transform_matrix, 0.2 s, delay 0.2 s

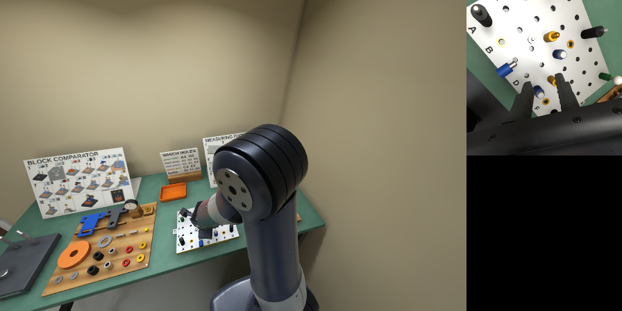R 378 150 65, 35 0 -94, 91 -24 34, 34. Base. Camera 24 132 706, 76 -20 -61, -25 -97 0
matrix: 0.226 0.909 0.349 0.378 0.970 -0.243 0.004 0.150 0.088 0.338 -0.937 0.065; gripper: 0.034
base: 0.000 0.000 0.000

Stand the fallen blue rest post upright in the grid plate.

matrix: -0.240 0.842 0.483 0.365 0.963 0.269 0.010 0.162 -0.122 0.468 -0.875 0.061
